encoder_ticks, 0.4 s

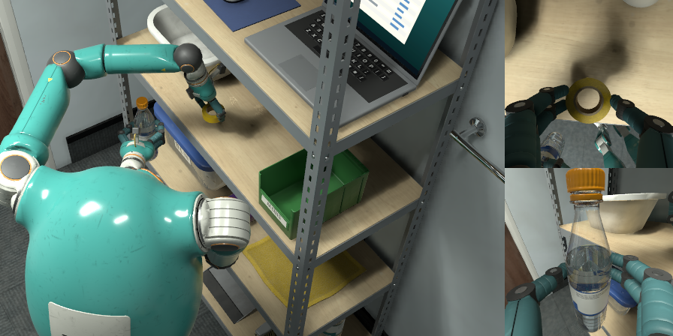R joints 34 1 -57 119 132 83 -40, 440 71 979, 98 12 -18, 12 -99 2, 50, tips 0 -33 145, 12 34 147, -12 34 146. L joints 108 26 -72 83 -94 79 -52, 501 -109 1023, 23 -21 -95, -68 -74 0, 54, tips 0 36 145, 12 -35 147, -12 -35 147. Torso joints 468. Camera -873 -434 2446, 64 10 -76, 18 -98 3
2439,2064,1394,3402,3549,2993,1593,50,0,-33,145,12,34,147,-12,34,146,3272,2348,1231,2990,979,2944,1452,54,0,36,145,12,-35,147,-12,-35,147,468

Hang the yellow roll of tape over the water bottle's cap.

2439,2063,1394,3403,3548,2993,1592,35,0,-10,139,12,16,143,-12,15,141,3311,2480,1268,3128,1034,3016,1578,40,0,25,143,12,-25,145,-12,-26,146,468
